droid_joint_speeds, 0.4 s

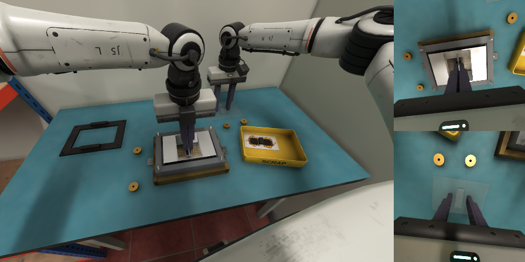R joints 106 38 -115 69 -73 81 37, 570 -303 20, 0 0 -100, 17 99 0, 40. L joints 111 -6 -104 79 -65 79 70, 403 -100 61, 0 0 -100, -18 -98 0, 3. Torso joints 237. Base. Camera 145 -29 406, 64 -24 -73, -36 -93 0

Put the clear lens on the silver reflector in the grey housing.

[-0.01, 0.00, 0.00, -0.01, 0.00, 0.00, -0.01, 0.91, -0.04, -0.01, -0.03, 0.01, -0.03, -0.04, 0.01, 1.00, 0.000, 0.000, 0.000, 0.000]
